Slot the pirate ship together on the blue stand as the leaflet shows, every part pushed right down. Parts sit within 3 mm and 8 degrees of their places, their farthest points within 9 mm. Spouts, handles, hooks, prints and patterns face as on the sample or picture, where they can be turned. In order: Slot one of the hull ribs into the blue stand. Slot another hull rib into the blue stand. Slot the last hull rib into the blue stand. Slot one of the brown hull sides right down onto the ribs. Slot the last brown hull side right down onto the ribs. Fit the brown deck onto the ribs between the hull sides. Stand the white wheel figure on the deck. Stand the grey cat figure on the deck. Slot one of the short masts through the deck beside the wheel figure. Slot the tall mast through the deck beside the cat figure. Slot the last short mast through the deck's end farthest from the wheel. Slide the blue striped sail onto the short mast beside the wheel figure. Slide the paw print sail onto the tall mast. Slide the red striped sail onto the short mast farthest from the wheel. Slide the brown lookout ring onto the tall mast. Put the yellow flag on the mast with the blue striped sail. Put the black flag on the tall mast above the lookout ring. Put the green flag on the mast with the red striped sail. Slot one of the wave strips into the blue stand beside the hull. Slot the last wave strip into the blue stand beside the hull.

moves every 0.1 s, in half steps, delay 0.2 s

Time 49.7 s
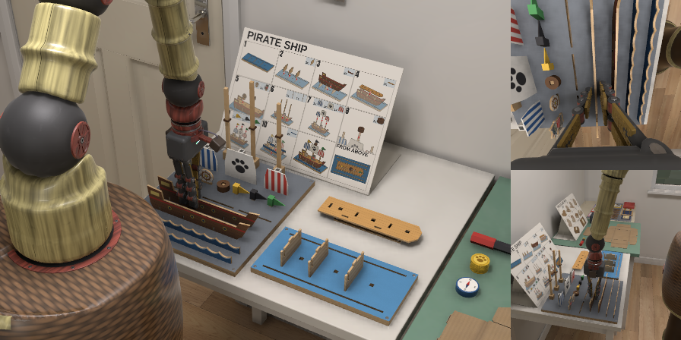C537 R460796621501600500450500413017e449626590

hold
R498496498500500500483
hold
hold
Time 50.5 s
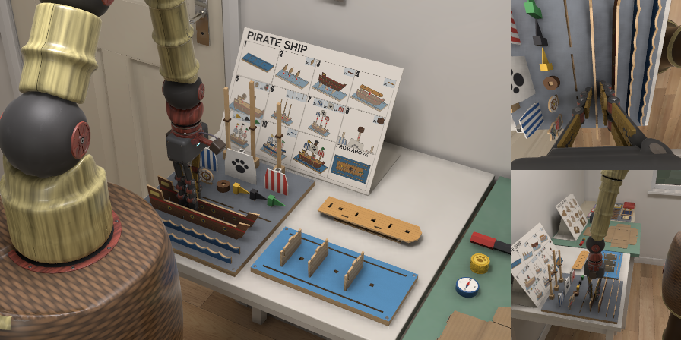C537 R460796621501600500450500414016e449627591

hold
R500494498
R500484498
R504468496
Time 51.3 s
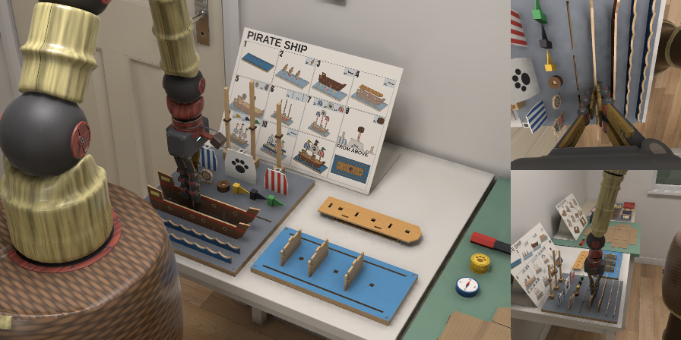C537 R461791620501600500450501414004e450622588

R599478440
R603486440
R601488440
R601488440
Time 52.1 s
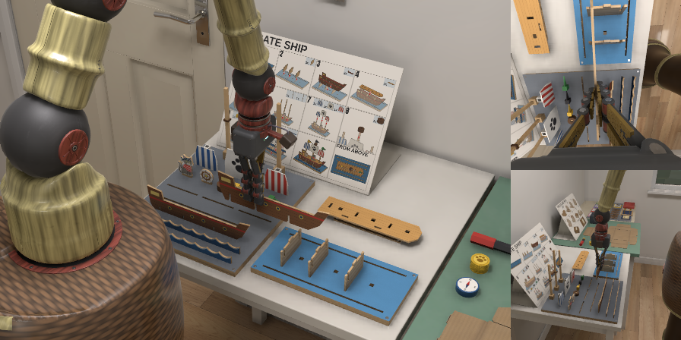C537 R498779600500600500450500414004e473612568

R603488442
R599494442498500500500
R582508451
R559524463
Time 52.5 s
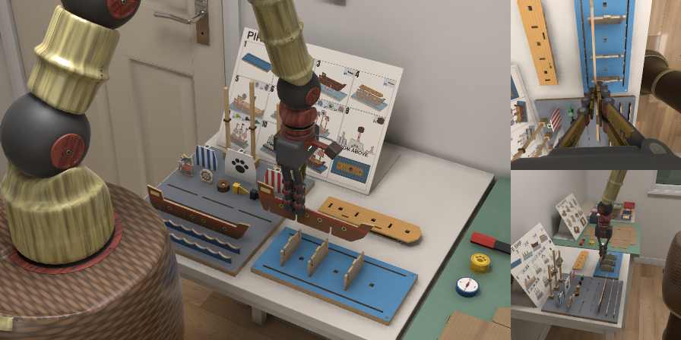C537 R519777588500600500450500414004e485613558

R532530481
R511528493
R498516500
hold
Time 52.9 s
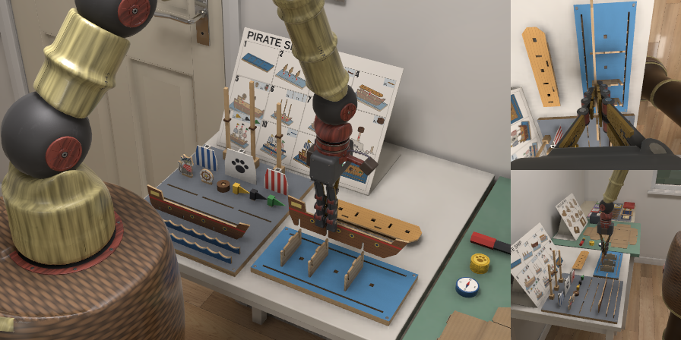C537 R532781580499600500450499414004e494618553

hold
hold
hold
hold
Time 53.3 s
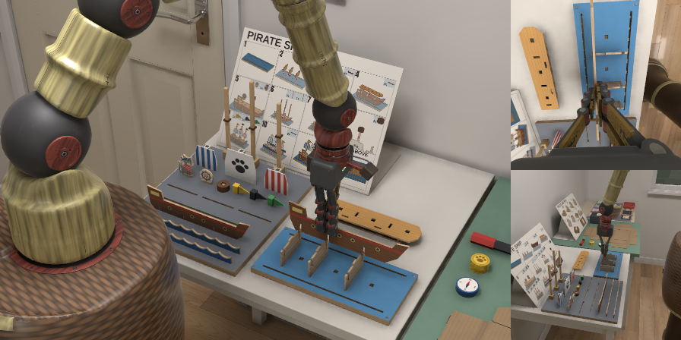C537 R532783580500600499450499414004e494620554

R498496500
R496496500
hold
R498498500
hold
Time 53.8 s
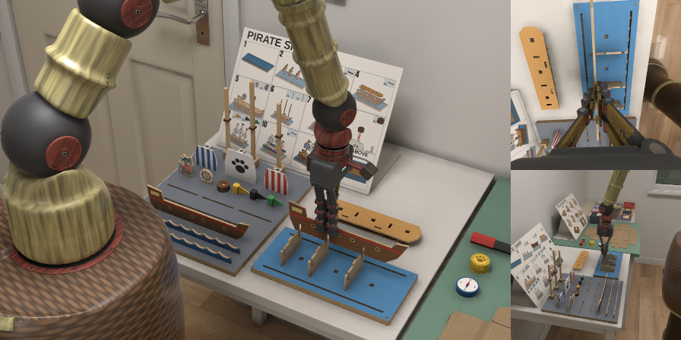C537 R532783580500600500450499414004e494620554

hold
R498502498
R498508498
R496510500500498500500
R494508502
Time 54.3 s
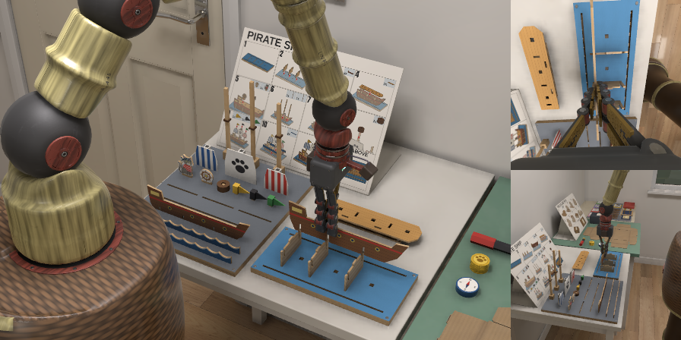C537 R532784580500600500450499414004e495620554

R492510503
R490514503
R490514503
R492514501
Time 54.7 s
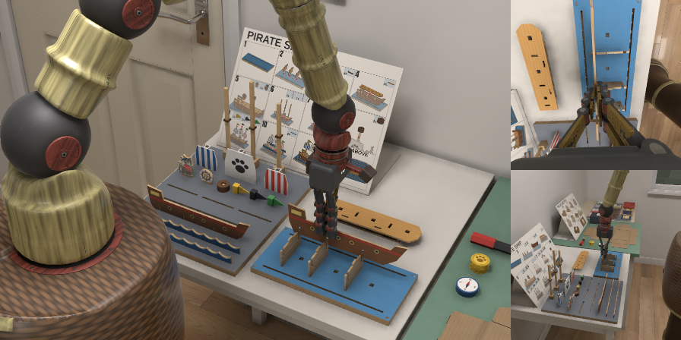C537 R532786581500600499450499413004e495622555

R494514500
R496512500
R498512498502500500500
R500512498
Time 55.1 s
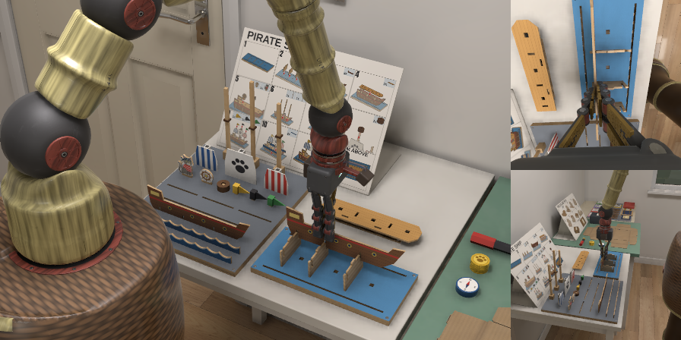C537 R531788581500600499450499413004e495623556

R500514498
R500514498
R500516498
R500516498
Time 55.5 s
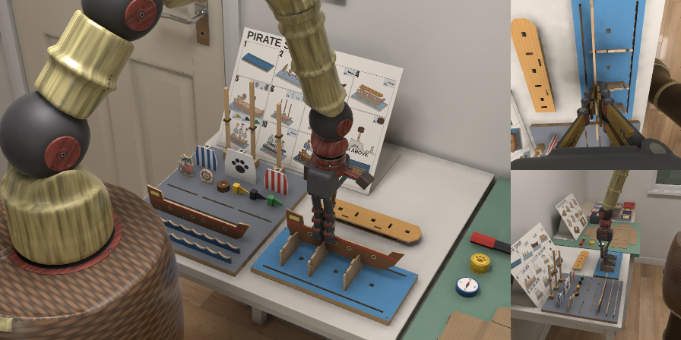C537 R531790581500600500450499413004e496625556

R498510498
R498506498
R498504498
hold
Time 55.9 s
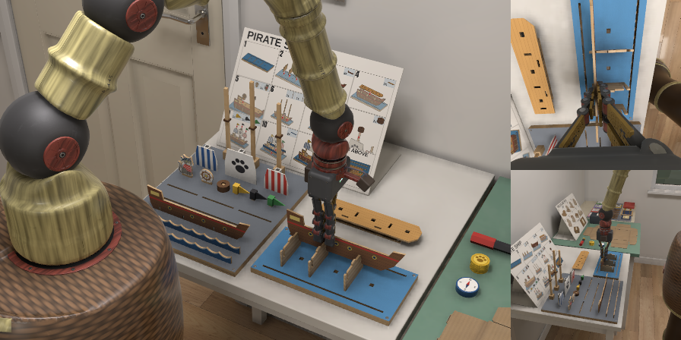C537 R531791581500600500450499413004e497626556

hold
R498504498500500500510
R498504498500500500507
hold
hold
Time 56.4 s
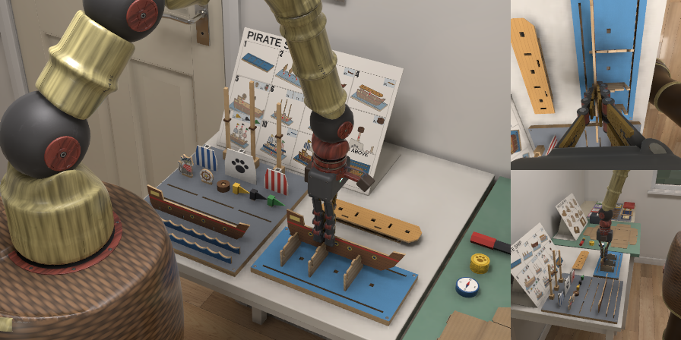C537 R531791581499600499450499413004e497626556

hold
hold
hold
hold
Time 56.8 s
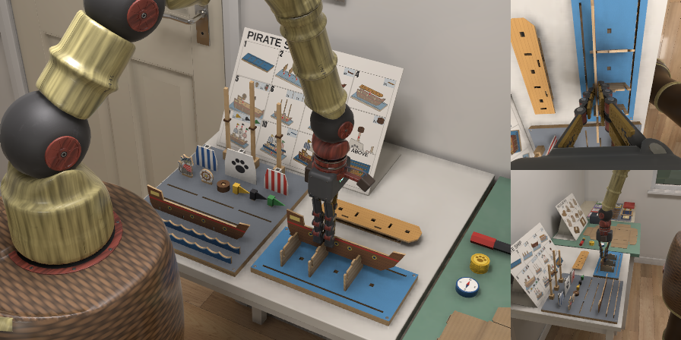C537 R532791581500600500450499413012e497626557

R498498496
R500490494500500500500
R511476493
R521458490
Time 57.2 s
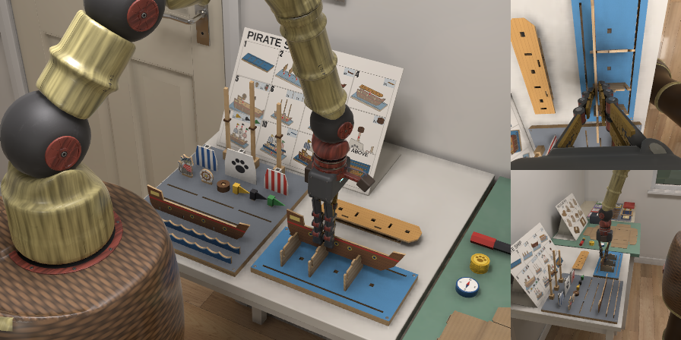C537 R531791581500600500450500413013e497626556

R534458483
R542476471
R544492472
R534496479
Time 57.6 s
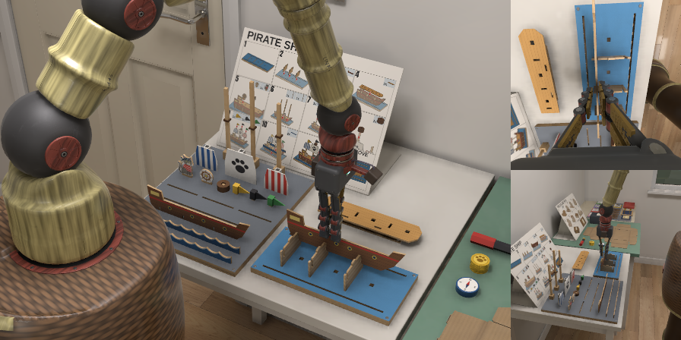C537 R536785579500600500450500413013e496622553

R517498489
hold
R496496498
hold
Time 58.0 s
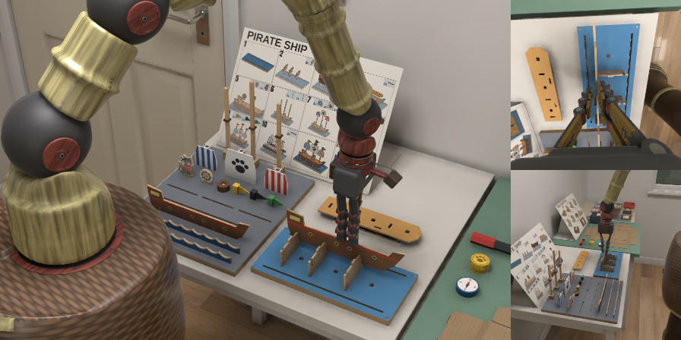C537 R543784575499600500450500413013e500622549

R498496500500502500487
R498498500
hold
hold
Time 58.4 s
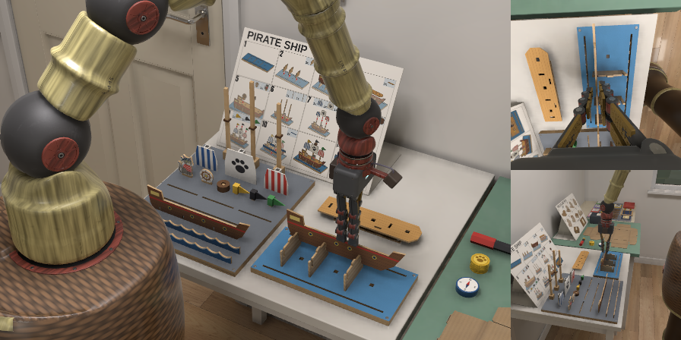C537 R543784575500600500450500414013e500622549

hold
hold
R498502498
R498510498
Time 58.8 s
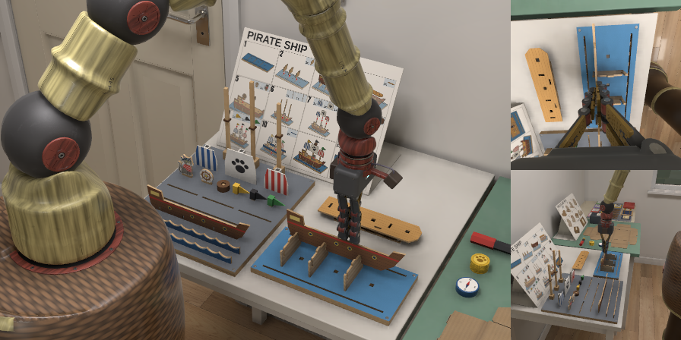C537 R543784575499600500449499414000e500623549

R498518500
R498522500
R496528500
R494534500500500498500
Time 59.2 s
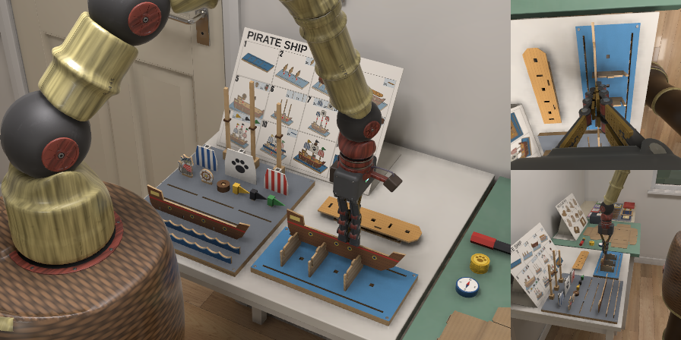C537 R543786575499600500449499414000e501624550

R494542500
R494550500
R502500502500500500500
hold
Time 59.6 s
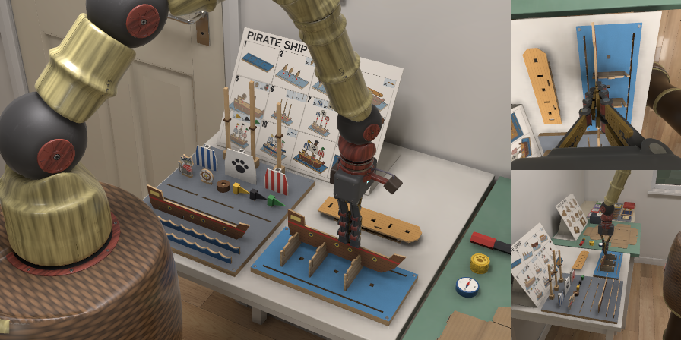C537 R543787575500600501450500414000e502626550

hold
hold
hold
R485502493498500496500
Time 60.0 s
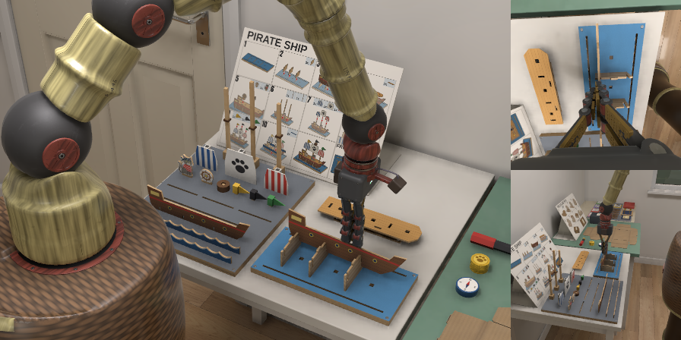C537 R545787576498600501450500413000e502626550

R483508491
R485508491498500498500
R493504493
hold
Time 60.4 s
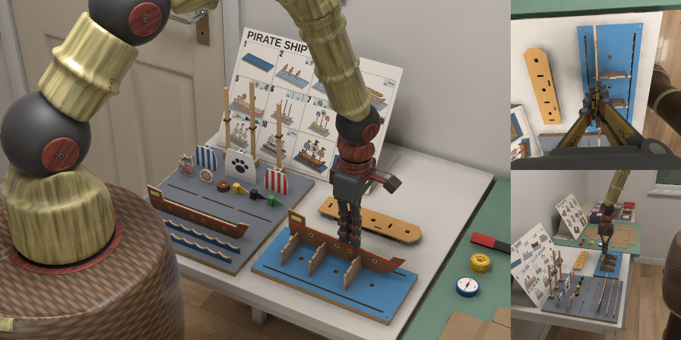C537 R543788575501600500450501413000e501625550

R492502495
R490502495
R490502497
R490502495
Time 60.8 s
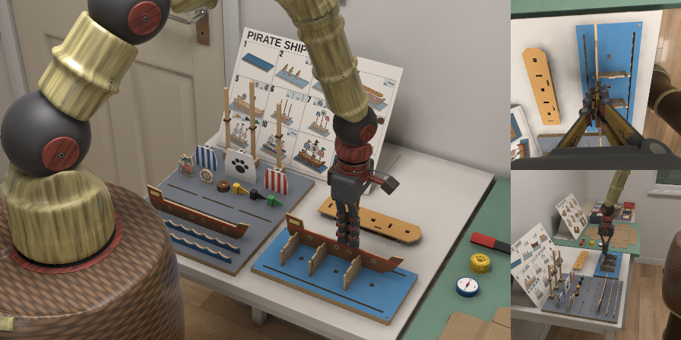C537 R543788575501600500450501414000e501625550

R492504495
R495510494
R495518494
R495526494
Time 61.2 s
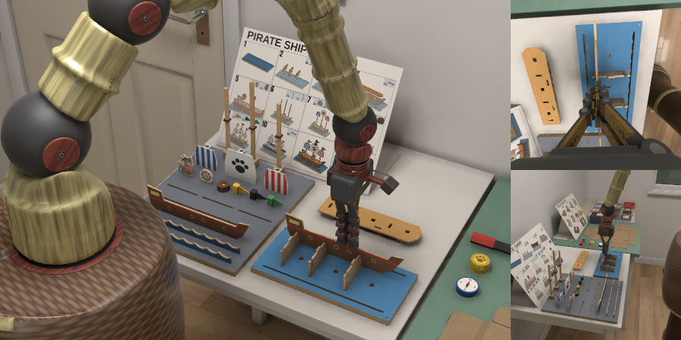C537 R542788575501600500449501414000e500625550

R491526493
R493528493
R493532491
hold
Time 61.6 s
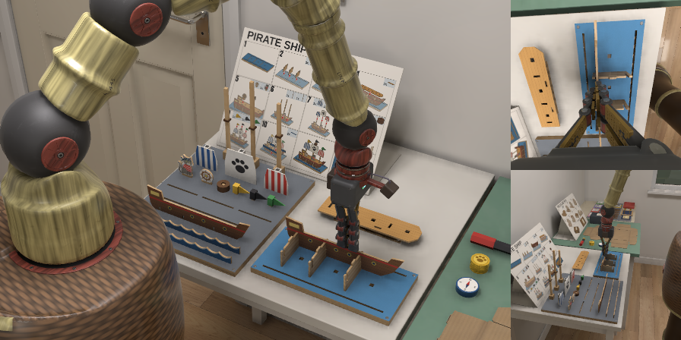C537 R543790575501600501450501414000e501627551

R493532491
R493518491
R493504491
R493502491
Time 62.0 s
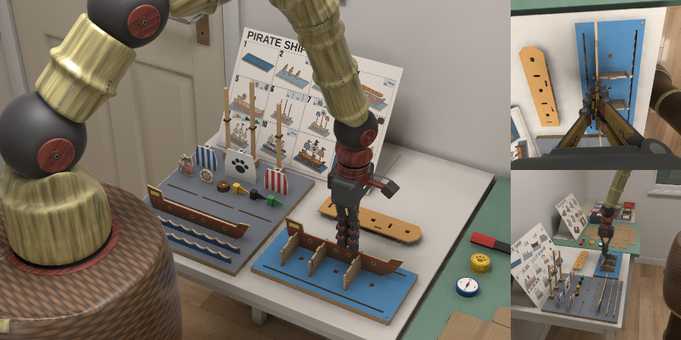C537 R543790575501600501450501414000e502628551

hold
hold
R493488493
R486472495498500500516
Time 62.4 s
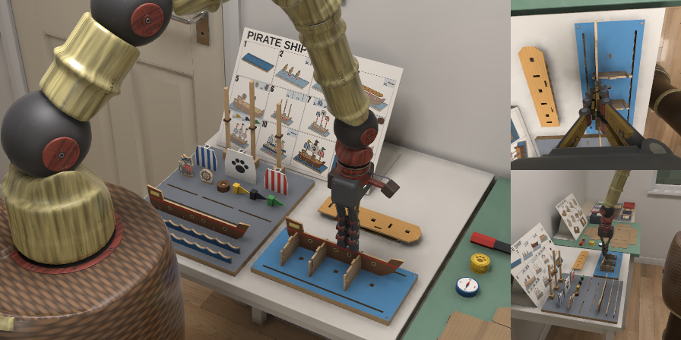C537 R543790575501600500450500414000e501627550

R469448506
R450434520500500498500
R423450534
R402476542
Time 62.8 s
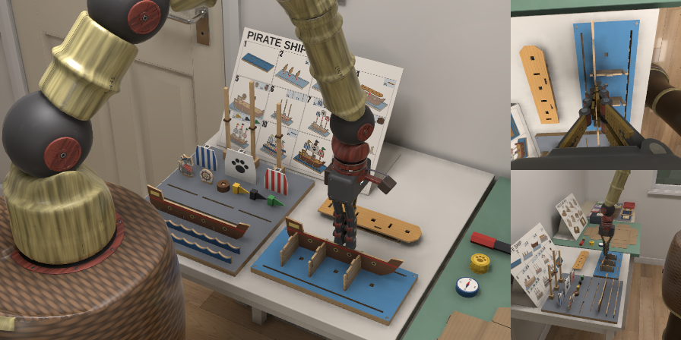C537 R540786575501600500450500414000e498622550

R394494546
R394498548
R392502543
R392500545
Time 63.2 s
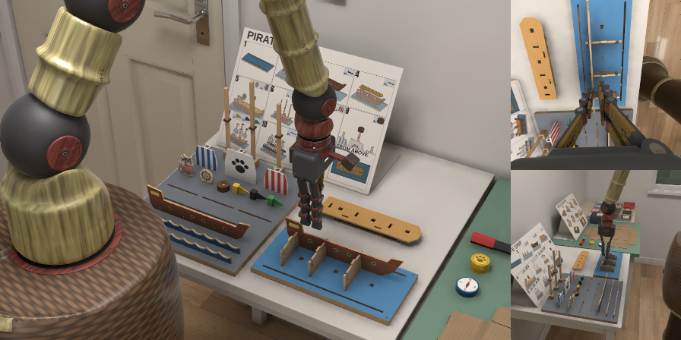C537 R522779583502600500450501414014e487614556

R390500543
R392498543
R394500544
R394500544
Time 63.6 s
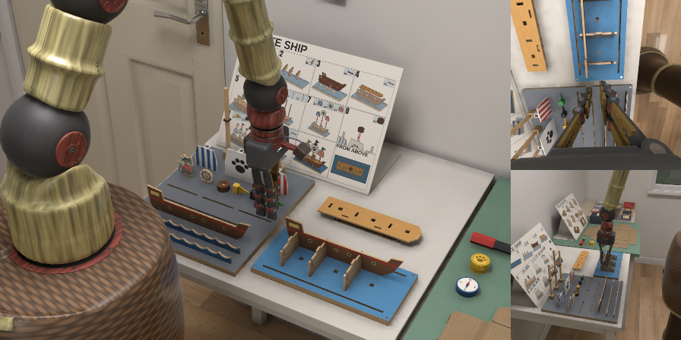C537 R500780592502600499450501414016e474612565

R394500544
R394500544
R394504544
R396510542
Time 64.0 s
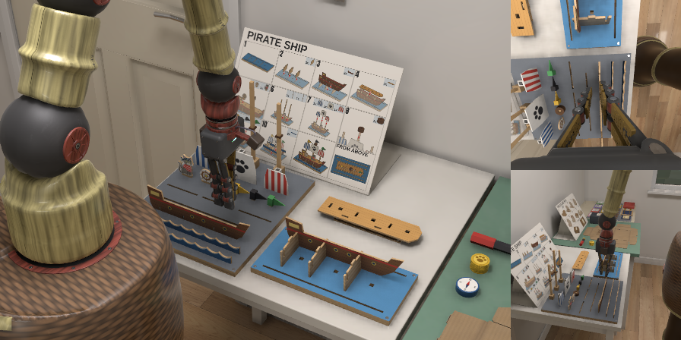C537 R478780602503600499450501414016e460611573

R417530533
R442546523
R473546510
R492534503
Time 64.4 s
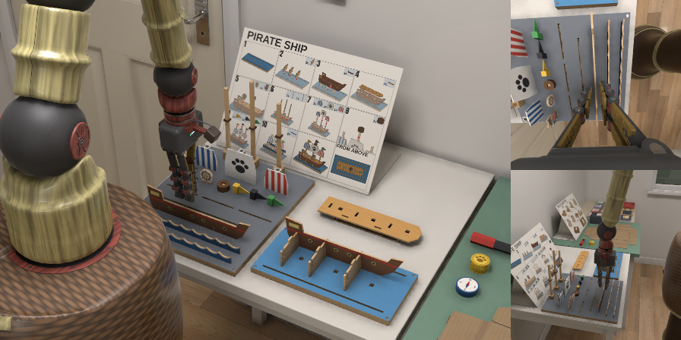C537 R457783610503600499450501414016e446614581

R500516498
R500504496
hold
hold
